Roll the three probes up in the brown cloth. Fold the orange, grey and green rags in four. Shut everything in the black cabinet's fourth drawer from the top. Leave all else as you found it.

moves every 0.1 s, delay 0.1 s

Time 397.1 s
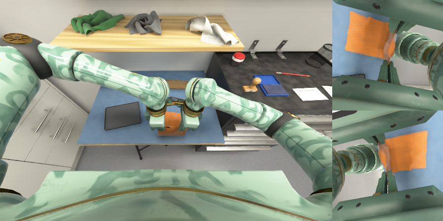C558 R517613297484598487502514599005e592580285 L495613297507599486498486401004e422536307 E500558

R500504514493502500500 L501504515492502500500
R500505514493502501500 L500505515494501500500
R500506513494501501500e492504501 L500506515494501500500
R499507513494501500500 L500507515494502501500
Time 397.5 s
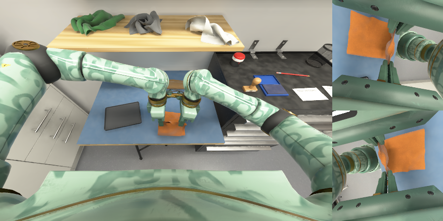C558 R517615303483596476505525597005e590579287 L495615304506596474495475403004e424540307 E500558

R500509513494502500500 L500508514494502501500
R500509513494502500500 L500509514494502500500
R500509513494502500500 L500509513494501500500
R500508513494502501500 L500509513494501500500
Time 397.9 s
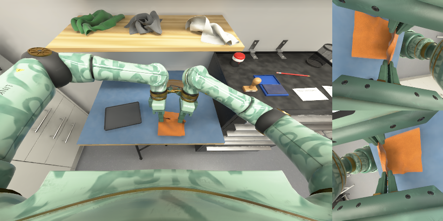C558 R517619309482593467506534594005e586580288 L494618310505594465493465406004e427544308 E500558

R500508512494501501500 L500509513494501501500
R500510511495501500500 L501510513494502501500
R500510511495501500500 L501510512495502501500
R501510511494502501500 L500511512495501500500
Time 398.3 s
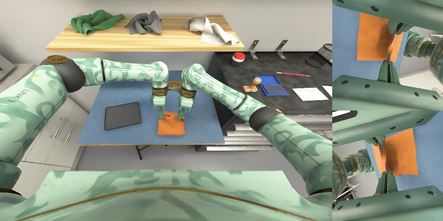C558 R517623314481589459508543590005e582580290 L495622316503590456491456410004e434549308 E500558

R500510512494502501500 L500511512494501501500
R500511512495501500500 L501511513494501501500
R500511511495501500500 L501511513495501501500
R500511511495501500500 L501510512495500500500e527517492
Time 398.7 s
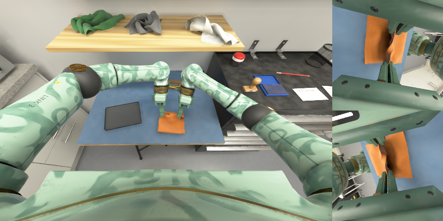C558 R518627319479585451509551585005e576579292 L495627321501585448490448415004e443554306 E500558

R500508510496500500500 L500509509496500500500e525516492
R499505507498500501500 L499507506498500501500e521511493
R499503503499500501500 L500503503499500501500
L500501500
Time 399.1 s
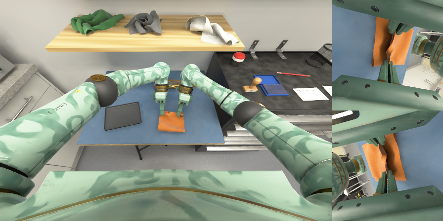C558 R518631323478581446509557582005e570578294 L495631326501582443490443418004e454560303 E500558

hold
hold
hold
hold
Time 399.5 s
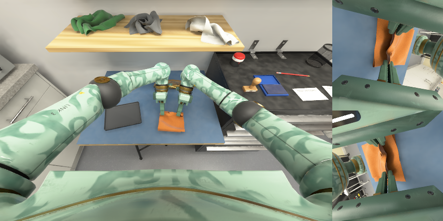C558 R517632324478581446509557581005e569578294 L495632326501582442490443419004e455561303 E500558

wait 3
R500499500 L500499500500500500510
R500499500500500499509 L501499501
R500498501 L501498502
R500498501500500500515 L500498501500500500507e502503499
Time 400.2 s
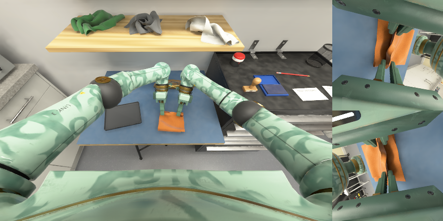C558 R517631324478581446510557581014e569578294 L495631326501582442490443419014e456561303 E500558

R500498501 L500498501e500504499
R500498501501500500506 L500498501501500500506e499503499
R500497501 L500497501e498500500
R500497500501500500503 L500497500501500500503e496499501
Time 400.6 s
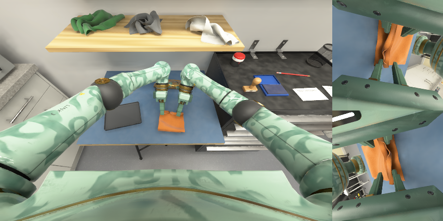C558 R518631325478581446509557582027e569578294 L495631327501582443490443418027e456562302 E500558

R500498500 L500498500e496499502
R500498500 L500498500e497499502
R500498500 Le498499501
hold
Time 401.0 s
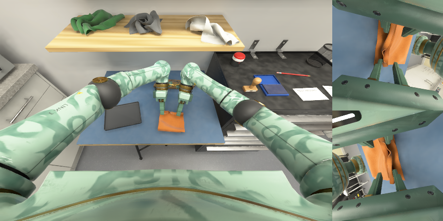C558 R517630325478582447509556582030e570577294 L495630327501582443490444418030e455561303 E500558

L500499500
hold
hold
R500500499503500500503 L500500499503500500503
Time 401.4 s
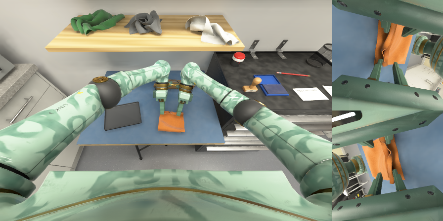C558 R518630325478582447509556582030e570577295 L495629327501582443490444418030e455561303 E500558

R500500499506500499507 L500500499506500500508
R500501499508500499500 L499499499508499499500
R499502499510500499505 L499499499510499499504
R499502500511500499500e509510490 L500500499511500499500
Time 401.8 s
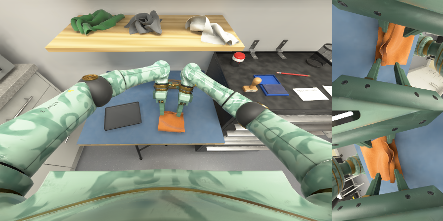C558 R518630325479587454510548587042e572579293 L495630327501587451491452413042e448560304 E500558

R500501500511500499500 L500500499511500498500
R500501499511500499500 L500500500511500498500
R500502499512500499500 L500500500512500499500
R500502499512500499500 L500501500512500499500
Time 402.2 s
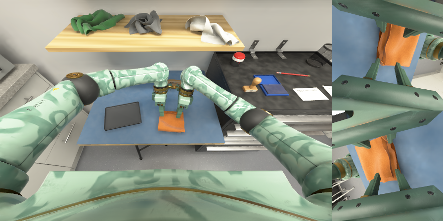C558 R517631325481593470511533594042e576583289 L495630327503594467490467406042e438559305 E500558

R500502499511500499503 L500502499511500498503
R500502500511500499500 L500502499511500498500
R499502500511500499500 L499502500511500499500
R500502500512500499500 L500502500511500499500
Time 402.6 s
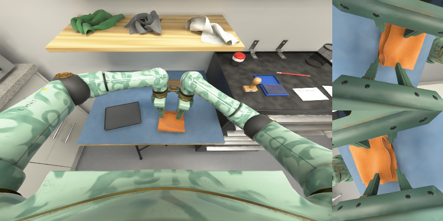C558 R517632325483597486511516598045e580586285 L495631327505598483489484402045e431559305 E500558

R500502500512500499500 L500502501511500499500
R500502502511500499500 L500502502511500499500
R500502505510500499500 L501502505510500499500
R502502511509500499500 L501502511509500499500
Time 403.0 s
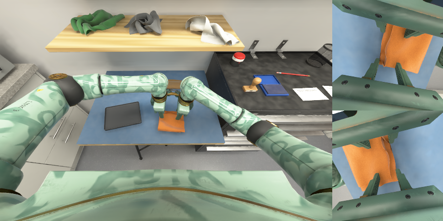C558 R517633326484599502511499599045e582589281 L495632328506600499489500401045e426559304 E500558

R502501516508500499500e497503497 L501501516509500499500
R502500518507500499500 L502500518507500499500
R502500517506500499500 L502500517506500499500
R502499516505500499500 L502500516505500499500
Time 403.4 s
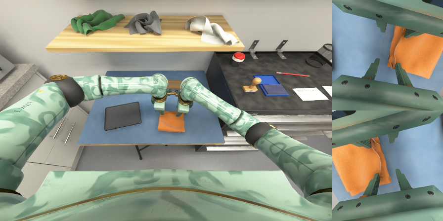C558 R518634332486598513511488599045e582590280 L496632335508599510489511401045e426560304 E500558

R501499515505500500500 L502499515505500499500
R501498510505500500500 L502498510505500499500
R501497505505500500500 L501497505505500499500
R501493501505500500500 L500494501505500500500
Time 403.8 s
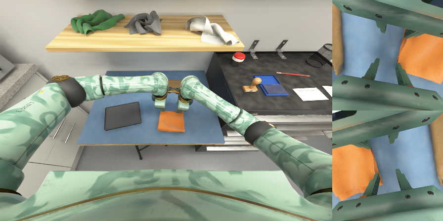C558 R519633338487597520511482598045e581590281 L496632340509598517489518402045e427560303 E500558

R501489500505500499500 L499490500505500500500
R501486499504500499500 L499487500504500500500
R501483498504500500500 L499485499504500499500
R501484498504500500500 L499486498504500499500
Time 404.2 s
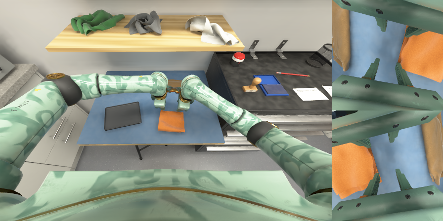C558 R519628338487596526511475596045e583589281 L496628340509597524489525404045e425558304 E500558

R500488498 L499489497
R500494499
L500498500
hold
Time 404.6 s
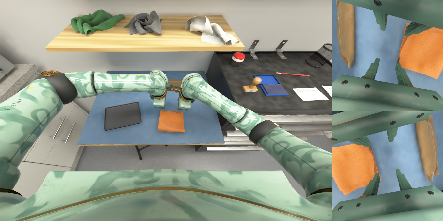C558 R520624337487595529511472595045e584588281 L496624340510596527490528404045e423556304 E500558

hold
R499498493 L499498494
R498497487499500500497 L499497488499500500497
R497497481497500500500 L499497481497500501500
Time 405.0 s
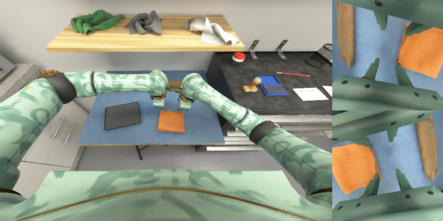C558 R519624335487595529511472596044e584588281 L496624338510596526489527404045e423556304 E500558

R497497477496500500500 L499498476496500501496
R498498475496500500500 L499498474496499501500
R498499475496500500496e502504494 L499498474496499501500
R498499474496500500500 L499499475496500500500
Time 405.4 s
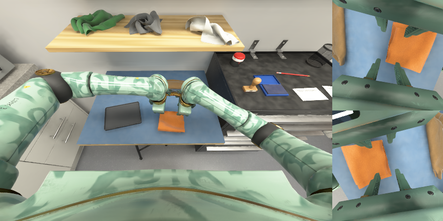C558 R518623326487596524511477597038e586589279 L495623328509597522490522403040e421555304 E500558

R497499474496499500500 L499500475496500500500
R498501474495499500500 L498501473496500501500
R499502473495500500500 L499502472496500501500
R500505472495500500500 L499504472495500501500
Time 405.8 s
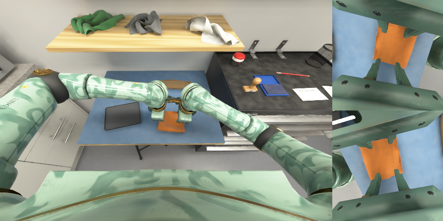C558 R517623315487597518510483598038e587590277 L495623317508598516490517402040e420555304 E500558

R499507472495500501500 L499507472495500501500
R499510476496500501500 L499510477496500500500
R499512483496500500500e500508489 L500512483496500500500
R500518491497500500500 L500517490
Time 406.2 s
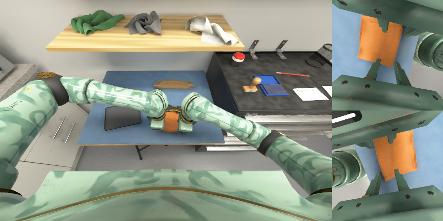C558 R517627304486598512511489599038e589592274 L494627307508599510490511401040e420557303 E500558

R500521496 L500521496
R500519499 L500520498499500500500
R500514499 L500514499
R500507499 L500507500
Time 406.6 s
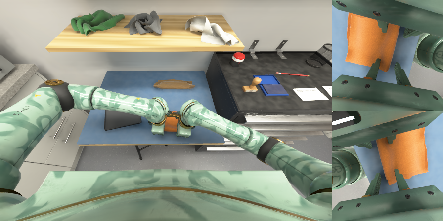C558 R517635303486598510511491599038e589596269 L494635305507599508490508401040e420562301 E500558

hold
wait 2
R500500500
R500501500 L500501500
R500502500
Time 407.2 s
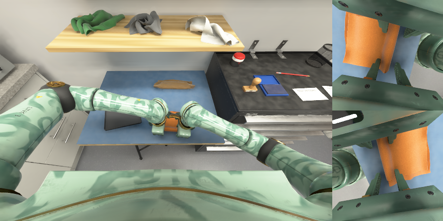C558 R517636303486598510510491599038e589596268 L494636305508599508490508401040e421563301 E500558

L500502499
R500501500 L500502500
R500502500 L500502500
L500501500
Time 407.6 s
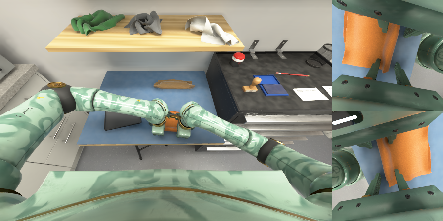C558 R517637303486598510510491599038e589596267 L494637305508599508490508401040e421564301 E500558

R500502499 L500501499
L500502499
R500502500
hold
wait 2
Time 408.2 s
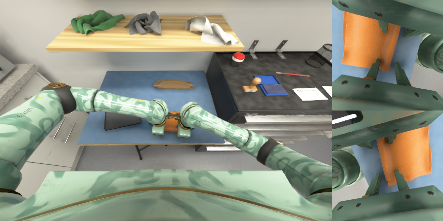C558 R517638303486598510510491599038e589597267 L494638305507599508490508401039e421564301 E500558

hold
R500501500500500500495 L500502500500500500494
R500501501 L500502502
R500501503500500500495 L500501504502500499492
R500501503501500500500 L500501505
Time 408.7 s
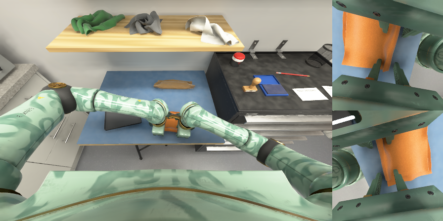C558 R517638303486598510510491599033e589597267 L495638305507599507490508401034e421564301 E500558

R500501503501500500496 L500501503502500500496
R500501503501500500500 L500501504
R500501503501500500496 L501501504501500500496
R501502503 L501501504502500499500
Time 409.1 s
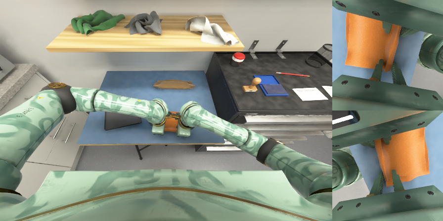C558 R517638304486598511510490599024e589596268 L494638306508599509490510401025e421564301 E500558

R501502502501500500496 L500501503502500499495
R501501503 L500501503
R500501502501500500497 L500501503501500500496
R500501503 L500501504
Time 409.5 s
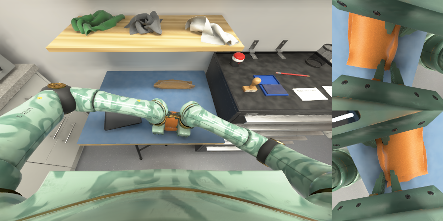C558 R517637305486598513510488599016e589596268 L495638308508599511490512401017e421564301 E500558

R501502502500500500493 L500501503501500500493
R501502503500500500493 L500502503500500500493
R501502503500501500495 L500502502500500500495
R501502502500501500495 L500502502500500500495
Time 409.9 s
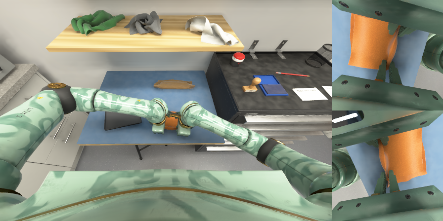C558 R517637306486598514510488599010e589596268 L495638309509599512489513401010e421564301 E500558

R501502502
L500501501
hold
L500502501
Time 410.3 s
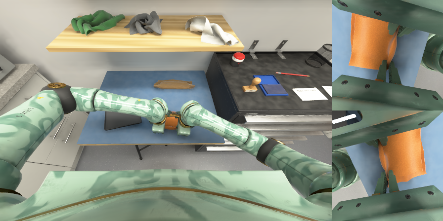C558 R517637306486598514511488599008e589596268 L495637309509599512489513401007e421564301 E500558

R501501502
L500502501
hold
hold
L500502501
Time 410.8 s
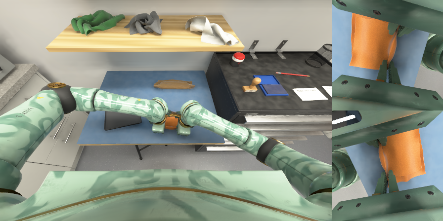C558 R517637306486598514511488599008e589596268 L495637309509599512489513401007e421564301 E500558

L500501501
R501498502 L500498502
R501493503501500499500 L500493503
R501487505 L500486504501500500490
R500483506502499500500 L500481505502499501500
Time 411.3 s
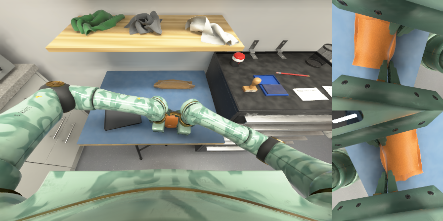C558 R517635307486598514511487599004e589596269 L495635310509599512489513401004e421563301 E500558

R500478508504499500500 L499478506503499500500
R500479509505499499500 L499479507504499500500
R500479511505498499490 L499479510505499500500
R499479511505498499500 L499479511505498500500
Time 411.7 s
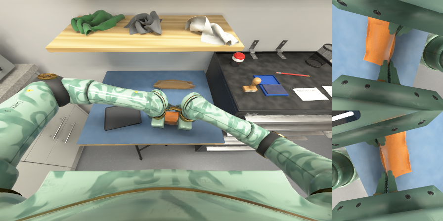C558 R517626311486597520509482598004e589593273 L495626313508598517491518402004e420558303 E500558

R499479511505499500500 L499479510506498500500
R498479511506499500500 L498479510506498500500
R498479512507498499500 L497480510507498499500
R497479512509497499500e496497507 L496480511509498499500
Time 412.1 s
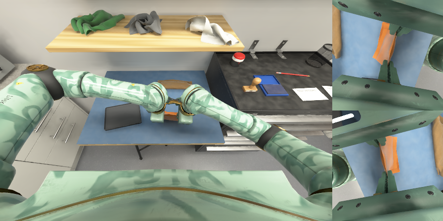C558 R516617316486595527507474596004e588589278 L494617317508596526494526404004e419552304 E500558

R496480512510497500500 L495480510510498500500
R496480512511498500500 L495479510510497500500
R495480512510498500500 L495480510510497500500
R494481512510497499500 L494481510510497500500
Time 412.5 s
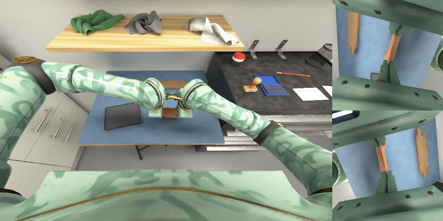C558 R515609321485591540503460592004e586588281 L492608322508592539498540408004e417547305 E500558

R494484510509498499500 L494484509508498500500
R496488507506499500500 L495488506506498500500
R498493504504499500500 L497494503504499500500
hold
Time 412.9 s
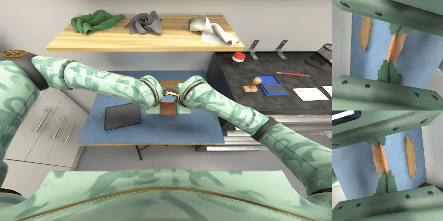C558 R513603325485586549500451587004e585586283 L490602325507587549500549413004e416543305 E500558

hold
hold
hold
hold
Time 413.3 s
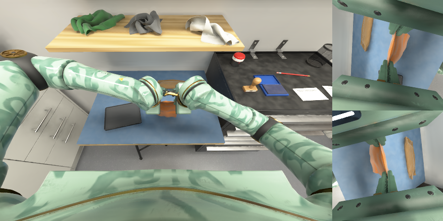C558 R512602325485585550500450586004e584586283 L490602325507586550500550413004e416543305 E500558

hold
hold
hold
hold
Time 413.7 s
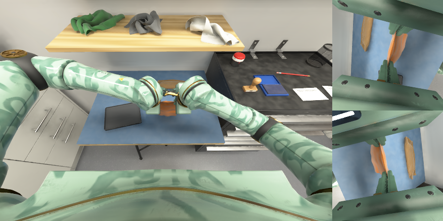C558 R513603325485586550500450586004e584586283 L490602325507586550500550413004e416543305 E500558

hold
B500502500
B501509500
B503520500
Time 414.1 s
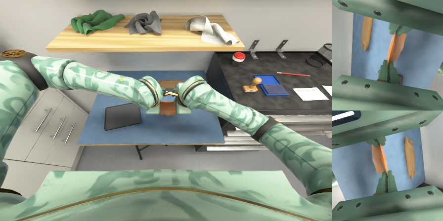C558 R512603325485585550500450586004e584586283 L490602325507587550500550413004e416543305 E500558

L497499500 B504533500
B505544501
B506552501
R499499499500500500500 B507556500
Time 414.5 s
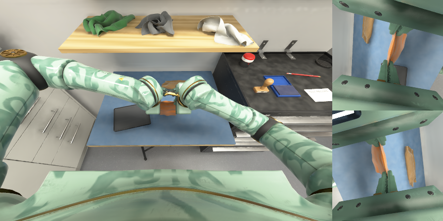C558 R512602325485585550500450586004e587586283 L490602325507586550500550413004e418543305 E500558

R500499500 B507557500
B507555501
B506547501
B505539500
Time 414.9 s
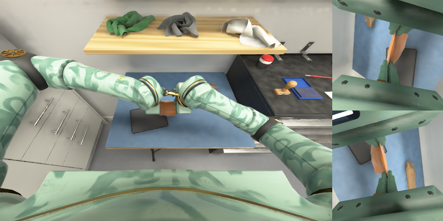C558 R513602325485586549500450587004e588586283 L490602325507586550500550413004e419543305 E500558

B504528500
B502515500
hold
hold
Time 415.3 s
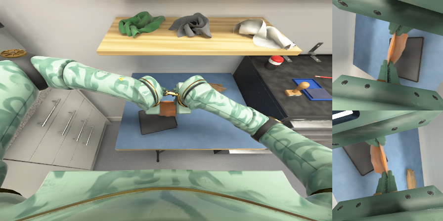C558 R513602325485586549500450587004e585586283 L490602325507587550500550413004e417543305 E500558

hold
L499500500
hold
hold
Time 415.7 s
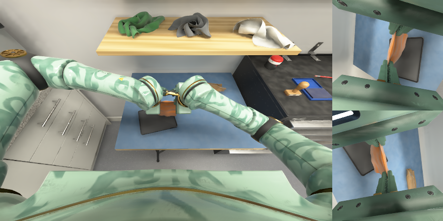C558 R513602325485586549500450587004e585586283 L490602325507586550500550413004e416543305 E500558

hold
hold
hold
hold
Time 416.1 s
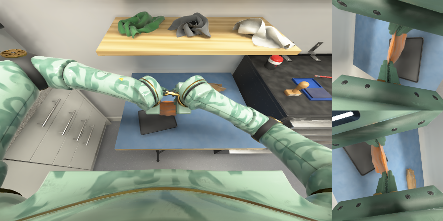C558 R512602325485586549500450587004e584586283 L490602325507586550500550413004e416543305 E500558

hold
hold
hold
hold
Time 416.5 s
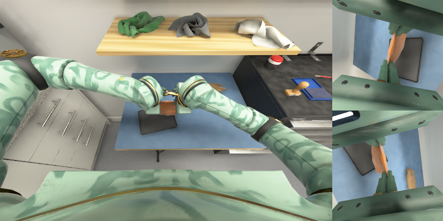C558 R512602325485586549500450587004e584586283 L490602325507586550500550413004e416543305 E500558

hold
hold
R499499505503500500500 L499499506503500500500
R498499513506500500500 L498499513506500500500
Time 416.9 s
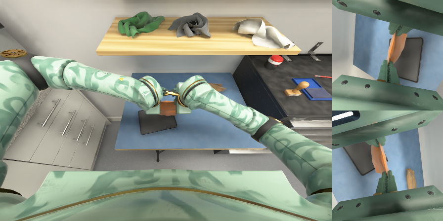C558 R512602325485585550500449586004e584586283 L490602325507586550500550414004e416543305 E500558

R497500521510500500500 L497500520510500500500
R497499526513500500500 L497500526513500500500
R496499529515500501500 L497500530514500500500
R497499531515500501500 L497499530515500500500
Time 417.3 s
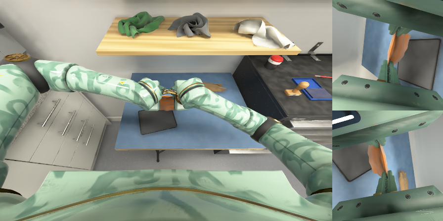C558 R511602335485577562500437578004e584586283 L489602335507578562500562422004e415545304 E500558

R497499532515500501500 L497499531515500500500
R498500531514500500500 L498500532515500500500
R499500532514500500500 L499500533514500500500
R499499533514499501500 L499500533514500500500
